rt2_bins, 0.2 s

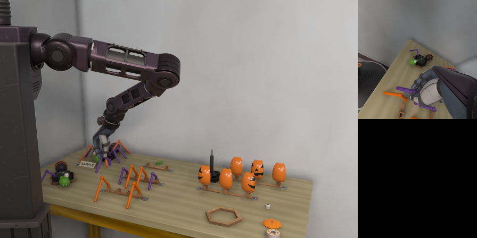R 256 -233 158, -20 -10 -97, 62 76 -21, 6, tips 13 30 105, 20 48 105, 5 49 105, -9 35 47, -18 35 43. Base. Camera -1007 -462 611, 97 -4 -24, -4 -100 0

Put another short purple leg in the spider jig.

0 145 160 133 131 127 110 255 128 128 128 128 128 128 128 128 128 128 128 128 128 128 128 128 128 128
